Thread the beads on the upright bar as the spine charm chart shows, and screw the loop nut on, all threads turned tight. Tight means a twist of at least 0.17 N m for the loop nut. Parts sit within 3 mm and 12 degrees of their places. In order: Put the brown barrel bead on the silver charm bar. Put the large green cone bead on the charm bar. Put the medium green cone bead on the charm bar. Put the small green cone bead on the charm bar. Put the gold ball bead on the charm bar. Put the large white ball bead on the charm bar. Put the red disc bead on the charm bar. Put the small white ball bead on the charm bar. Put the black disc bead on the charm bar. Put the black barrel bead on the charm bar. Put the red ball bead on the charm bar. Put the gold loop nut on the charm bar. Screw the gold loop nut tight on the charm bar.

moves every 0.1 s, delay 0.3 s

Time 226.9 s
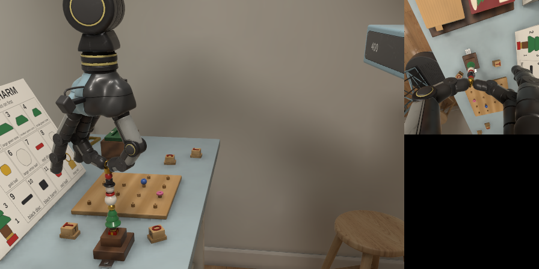C518 R458573422501600500415501553006t500483658i530595676m500513660r470595676e520407421

R501499500500557501500
R500499500500555500500
R500500499500554500500
R500500499501553500500
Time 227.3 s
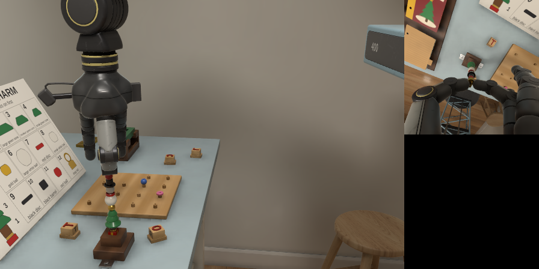C518 R459573422500600500493500600006t500483658i530595676m500513660r470595676e522409405

R501500500501552500500
R500500499501551500500t500504498m500491495
R500500500500546500500t500502499m500496498
R500500499500538500500t500499500m500501500
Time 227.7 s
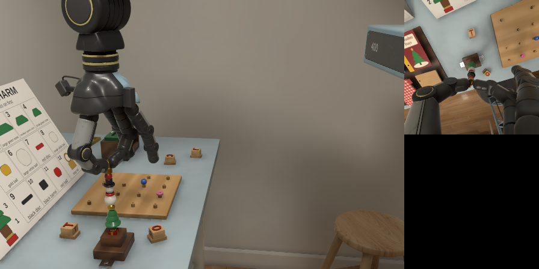C518 R459573422500600500557500582006t500483658i530595676m500513660r470595676e524412396

R500500500500524500500
R500500500500510500500
R500500501t500498500m500502500
Rt500498500i500502499m500503500r500502499
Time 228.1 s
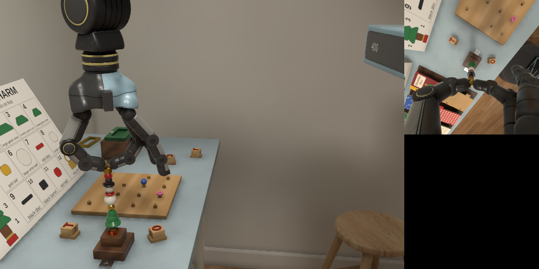C518 R459573422500600500597500525007t500483658i530595676m500513660r470595676e526417385

Rt500494500i500505497m500507500r500505498
Ri500517491m500508499r500515492
Ri500519489m500507499r500517491
Ri500518488m500503500r500516490
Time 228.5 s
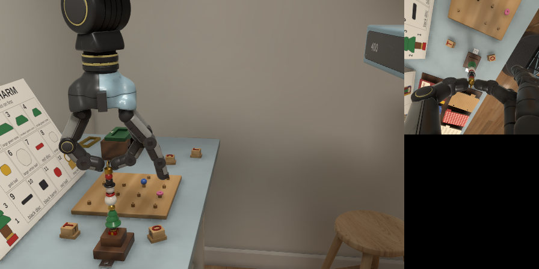C518 R459573422500600500598500521010t500481658i530595676m500515661r470595676e526418385

Ri500512491m500499500r500514490
Ri500510492r500512491
hold
R500499501500490500500i500503497r500504496
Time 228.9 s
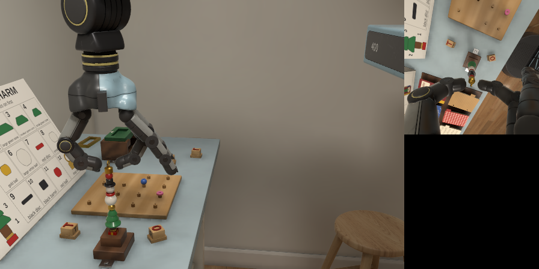C518 R459573422500600500598500521023t500477658i530614666m500523660r470612667e526418385

R500498501500477500500
R500498502500464500500i500501499r500501499
R500498501500454500500r500503497
R499498502500449500500r500503497
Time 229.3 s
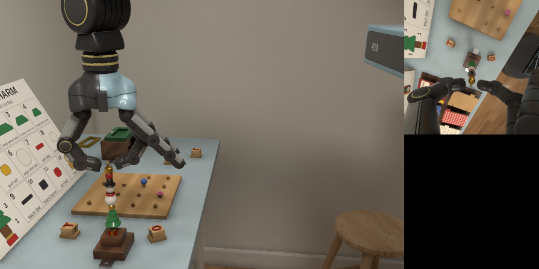C518 R459573422500600500595500530022t500476658i530623658m500521660r470623659e525416387

R499498501500447500500r500505496
R500498501500446500500r500503497
R499499500500444500500
R499499500500444500500r500504496
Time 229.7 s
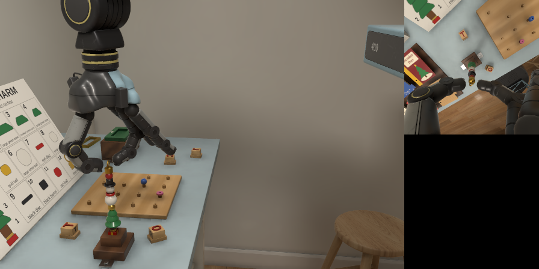C518 R458572422500600500557500582022t500476658i530625657m500521660r470620661e524411398

R499500501500444500500
R500499500500443499500r500505496
R500500500500442499500r500505496
R499500500500442500500
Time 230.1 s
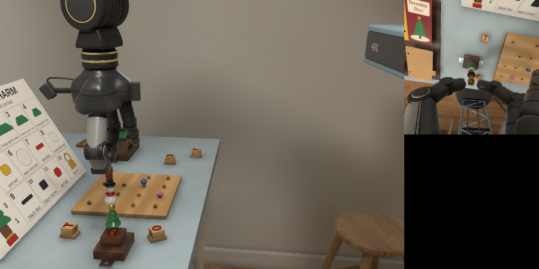C518 R458572422500600500481499598022t500476658i530625657m500521660r470620661e522407410

R499500500500442500500r500501499
R500499499500441500500r500501499
R500500499500441499500
R500500499500441499500
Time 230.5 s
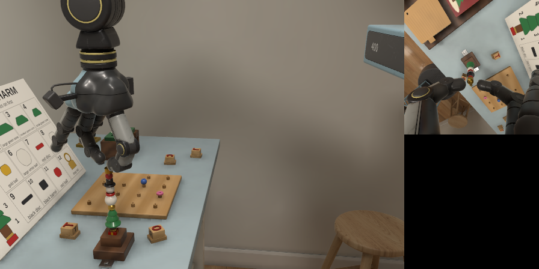C518 R458572422500600501415499552022t500476658i530625657m500521660r470624658e520406422

R501500500499441499500r500502498
R501500499499441500500
R501500500500441500500
R501500499500440500500
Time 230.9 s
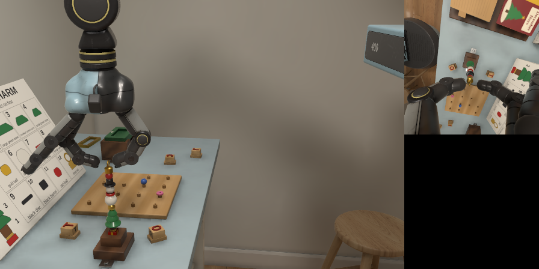C518 R457572422500600501405500470022t500476658i530625657m500521660r470623658e519405434

R501500499500441499500
R501501501500442499500r500503497
R501501501500443500500
R502501500500445500500
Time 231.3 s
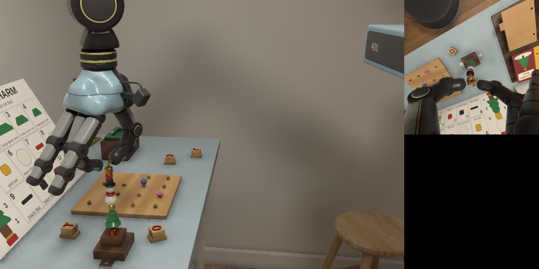C518 R458572421500600500461500408022t500476658i530625657m500521660r470623659e518407447

R502500500500446500500
R501500501499447500500
R501500501499447499500
R501500501500448500500
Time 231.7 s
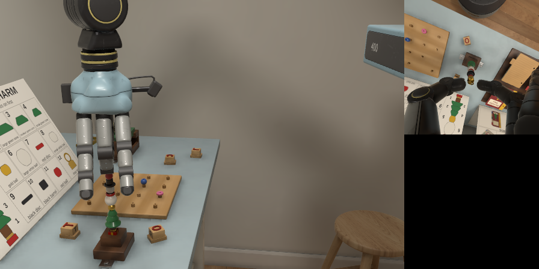C518 R458572421500600501540501408022t500476658i530625657m500521660r470622659e517410459

R501500501500449500500
R501500501500451500500t500501499r500502498
R499500501500457500500t500505499m500496500
R500501501500464500500
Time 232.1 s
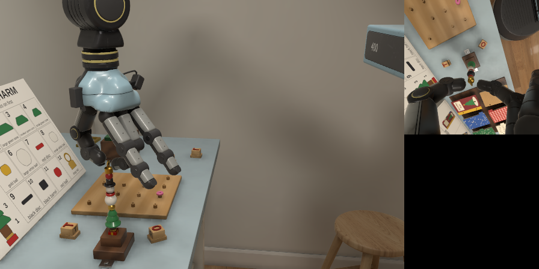C518 R459572422500600500592500461022t500476658i530625657m500521660r470622659e516415471

R500500499500478500500t500505500m500495500
Rm500495500
R500500500500499500500t500503500m500495500
Rt500503500m500495500
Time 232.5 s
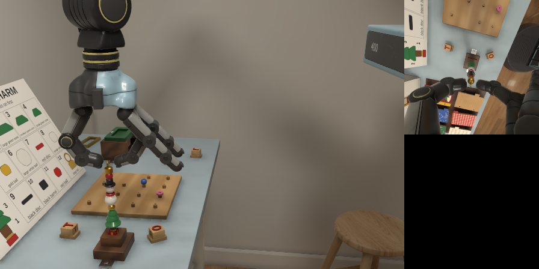C518 R459572422500600500598500518015t500480658i530625657m500518660r470621660e516419478

Rt500504500m500495500
Rt500504500m500495500
R500500500500502500500t500504500m500495500
R500500500500512500500t500502498m500497498
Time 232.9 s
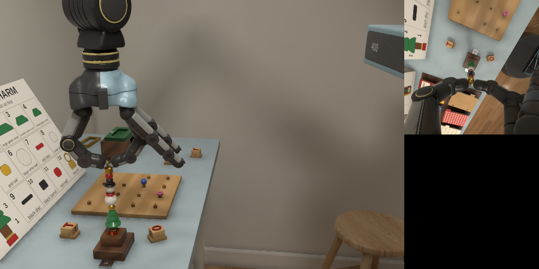C518 R459572422500600500598500521007t500482658i530625657m500513660r470621660e515419478

R500500499500525500500t500506496i500496504m500489493r500500499
R500500499500538500500t500511492i500493506m500482487r500496503
R500499499500546500500t500512492i500493506m500480487r500493505
R500499499500550500500t500513493i500492506r500494505
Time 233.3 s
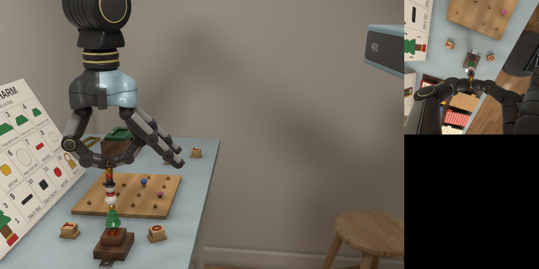C518 R459572422500600500599500515001t500485658i530625657m500510660r470621660e515418477

R500499499500551500500i500492506m500480487r500496503
R499499499500552500500i500492506
R499499500500553501500i500492505r500498501
R499499500500554500500i500492505
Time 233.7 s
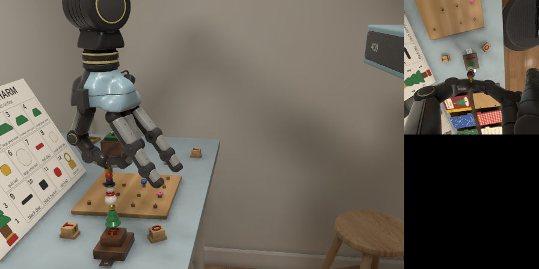C518 R459572422501600500585500447000t500487657i530616664m500508659r470610669e516413465

R499499500500555500500
R498499500501556500500i500493504r500496502
R499499500501557500500r500495503
R499499500500559500500r500495503
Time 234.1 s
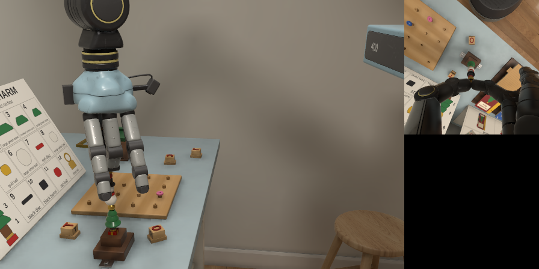C518 R458572421500600499525499403000t500487657i530606671m500508659r470608670e517409454

R499499501500559500500i500497501r500495503
R499499502500559500500
R500499500501559500500i500497501m500479486
R500499501501560500500i500496502
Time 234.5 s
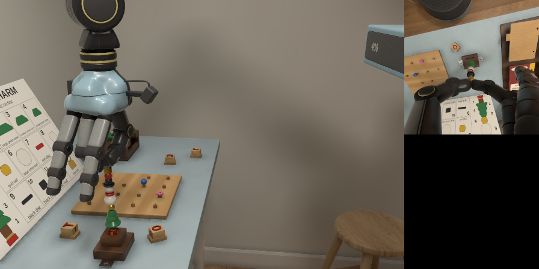C518 R458572421500600499445500417000t500487657i530600674m500508659r470603673e518406442

R500499501500560500500
R500500501500559500500
R500500501500559500500
R501500500500559500500
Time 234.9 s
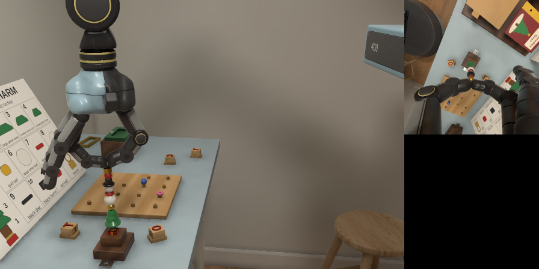C518 R458572422500600500403500476000t500487657i530597675m500508659r470601674e519405432

R501499501500559500500
R501499501500558500500
R501500500500558500500
R501500500500557500500
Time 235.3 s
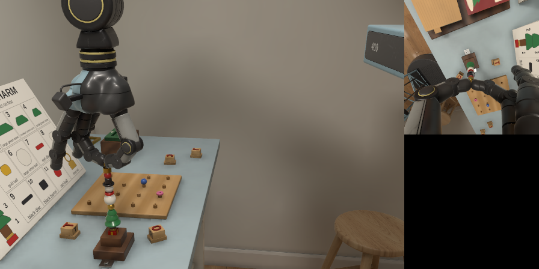C518 R458572422500600500425500566000t500487657i530595677m500508659r470601674e521406417

R501500500500556500500
R502500500500556500500
R501500499500555500500
R501500499500554500500
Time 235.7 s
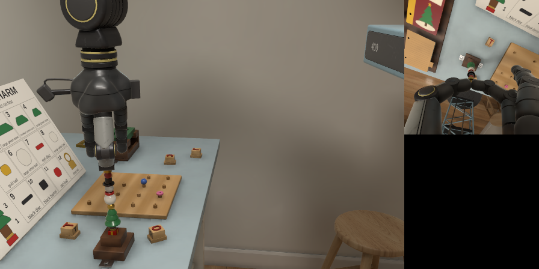C518 R458572423500600500498500600000t500487657i530595677m500508659r470601674e523409405

R500500499500553500500
R501500499500551500500t500509495m500484489
R501500499500544500500t500503499m500494497
R500500500500534500500t500499500m500499500
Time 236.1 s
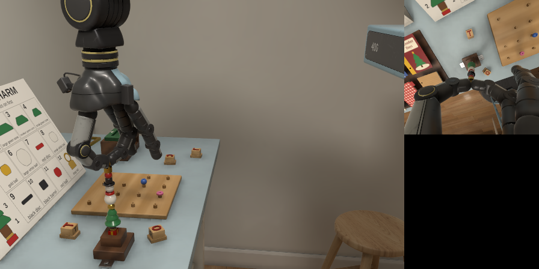C518 R458572422500600500569500572000t500487657i530595677m500508660r470601674e525413393

R500500501500519500500m500501500
Rt500499499
Rm500501499
Rt500497499m500502499
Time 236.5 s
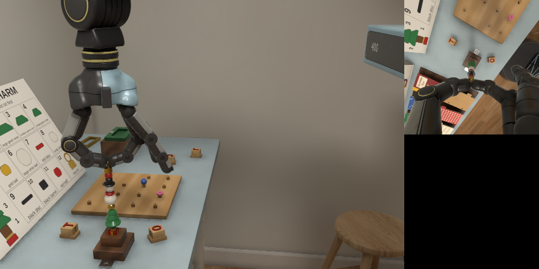C518 R459572422500600500596500527000t500486658i530595677m500509660r470601674e526416386

Rt500493500i500510495m500508499r500508495
Rt500490500i500517491m500512500r500514491
Rt500493501i500522486m500509501r500514491
Rt500497501i500519487r500514490
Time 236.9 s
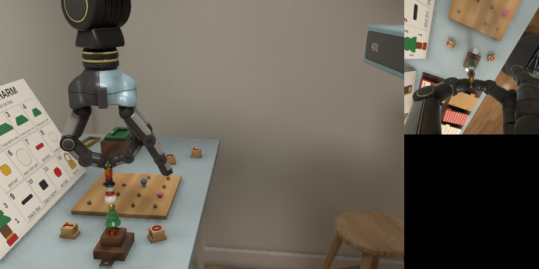C518 R459572422500600500598500521004t500484657i530595677m500511660r470601674e526417386

R500500501500499500500r500511491
R500500501500488500500i500508493r500508493
R500500501500475500500
R500499501500461500500r500505496
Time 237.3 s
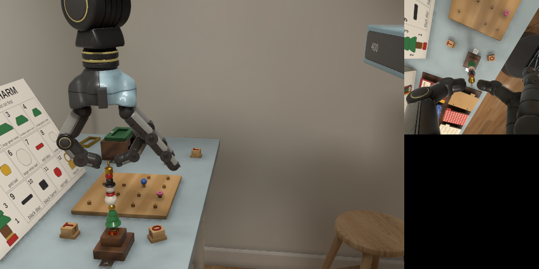C518 R459572422500600500598500521021t500476658i530619662m500521660r470618663e526416386

R500500500500453500500
R499500500500448500500i500501499
R499500501500446500500
R499500501500445500500
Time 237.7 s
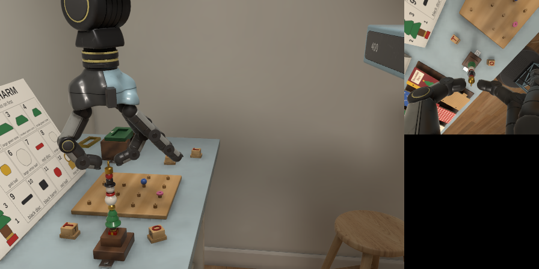C518 R459572422500600500581500558021t500477658i530624658m500521660r470622659e525413393

R499499501500445500500
R500500500500444500500
R499500500500444500500
R500500500500443500500
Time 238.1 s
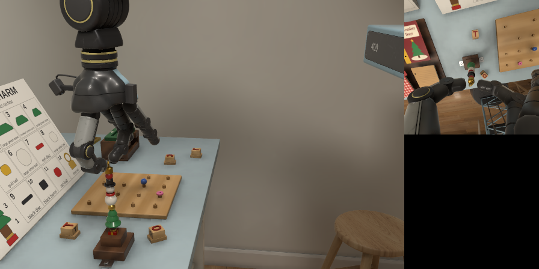C518 R458572422500600500527500596021t500477658i530624657m500521660r470625657e523410402

R499500500500442500500
R500500499500442499500
R499499499500441499500
R500499499499441500500
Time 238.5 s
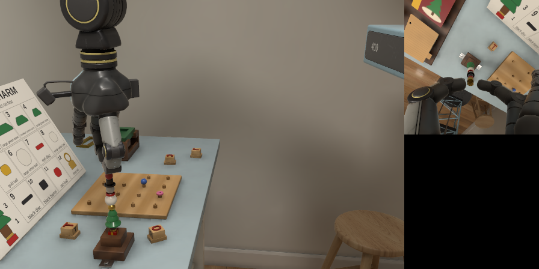C518 R458572422500600501440499580021t500477658i530624657m500521660r470625657e521406417

R500500500499441500500
R500500500500441500500
R500500499500441499500
R501500499500441499500
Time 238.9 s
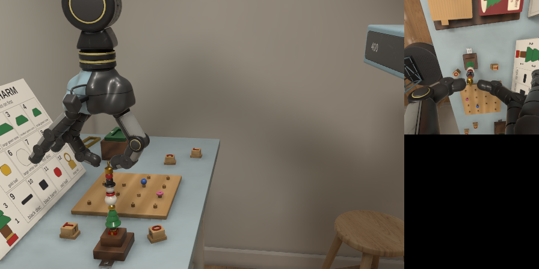C518 R458572422500600500400500507021t500477658i530624657m500521660r470625657e519405429

R501500500500441500500
R502500500500441500500
R502500499500441500500
R502501500500442499500
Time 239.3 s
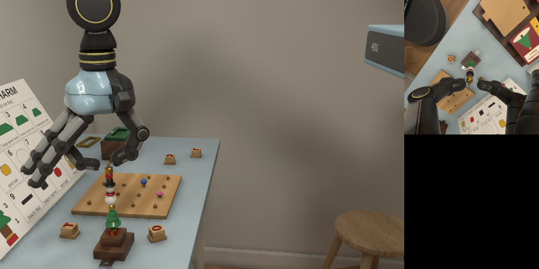C518 R458572422500600501429501430021t500477658i530624657m500521660r470625657e518406441

R501501501500444499500
R501500501499445499500
R501500500499446500500
R501500501500447500500
